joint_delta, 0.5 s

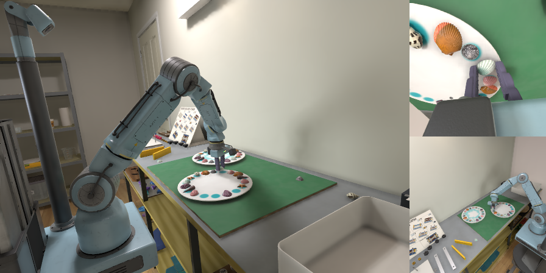R joints 16 40 41 105 -49 57 -87, 546 108 886, 0 0 -100, 91 41 0, 30. Torso joints 466. Camera 58 -699 1221, 46 86 -20, 87 -49 -9

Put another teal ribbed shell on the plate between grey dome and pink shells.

R507510493502491487490490
